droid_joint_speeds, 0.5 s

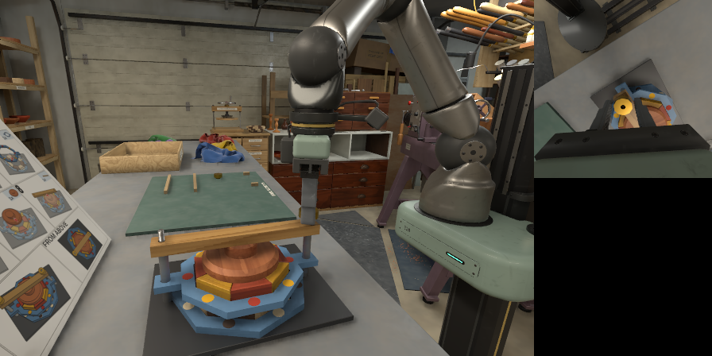R joints 30 29 60 110 -30 58 -113, 479 133 127, 0 0 -100, 41 91 0, 40. Torso joints 520. Base. Camera 646 517 293, -24 -93 -27, -97 24 1

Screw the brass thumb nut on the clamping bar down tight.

[-0.05, -0.04, -0.08, 0.00, 0.06, -0.02, 0.25, 0.83, 0.000, 0.000, 0.000, 0.000]
